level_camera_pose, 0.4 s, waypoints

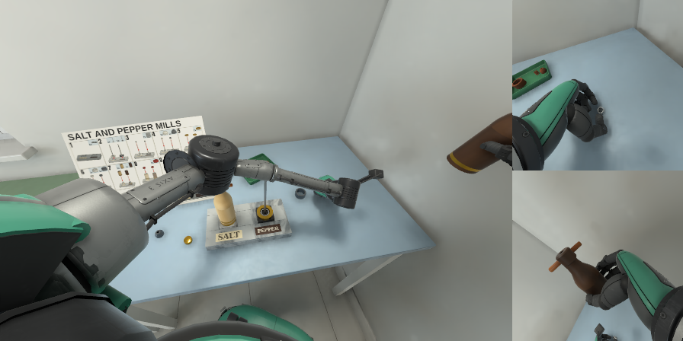R 414 178 239, -40 14 90, 91 0 41, 47, tips 15 14 124, 21 75 126, 4 75 126, -13 73 122, -28 90 109. L 263 516 389, 36 93 12, 31 0 -95, 11, tips 18 -29 106, 18 -66 108, 6 -44 73, -10 -40 65, -22 -39 59. Base. Head 21 40. Camera 530, -2 70 72, 100 3 0
R604545310460514590591500541047t500500500i500500500m500500500r500500500l500500500 L566629347536593512531500405011t500500500i500500500m500500500r500500500l500500500 B500500500 E500500

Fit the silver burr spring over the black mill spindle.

R603545310460514590591500541032t501518497i500489498m499495499r500499500 L567631348536593511532499405013t500501500i499499500r501500499l500500501 E496499
